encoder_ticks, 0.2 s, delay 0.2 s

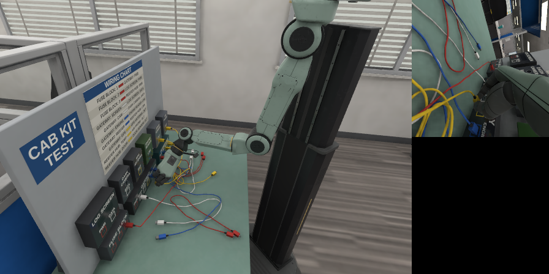R joints 55 4 82 48 -70 -127, 479 -310 59, 43 -37 -82, 65 76 0, 0, tips 20 43 148, 21 71 150, 8 54 76, -13 52 67. Torso joints 832. Base. Camera 738 468 816, -47 -70 -53, -84 54 4
2670,2092,2977,2591,1255,602,0,20,43,148,21,71,150,8,54,76,-13,52,67,832,0,0,2048

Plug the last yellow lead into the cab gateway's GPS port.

2670,2097,2958,2594,1267,593,1,25,73,136,27,40,136,8,54,76,-13,52,67,832,0,0,2048
